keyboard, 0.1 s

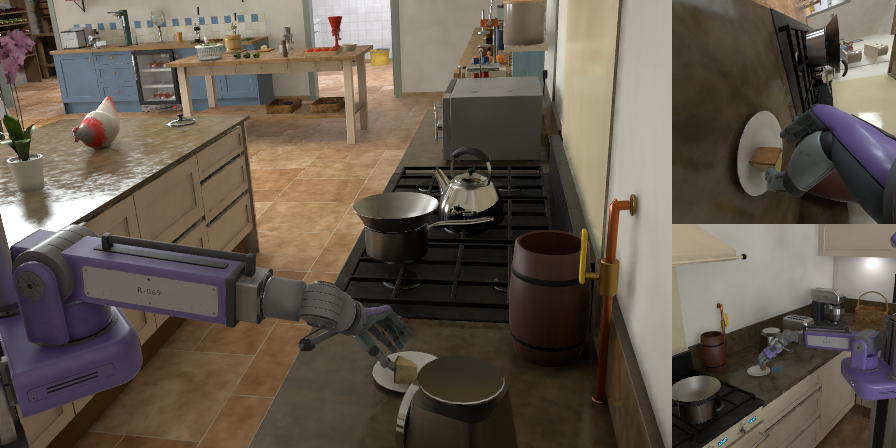R 61 710 1164, 58 81 -8, 17 -3 99, 50, tips 15 16 122, 21 82 123, 4 81 123, -13 81 119, -28 83 106. Camera 1661, -2 35 94, 100 7 0

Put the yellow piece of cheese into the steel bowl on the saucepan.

> d5 f8 s1 x1 thumb 0 3 0 little 0 -3 1
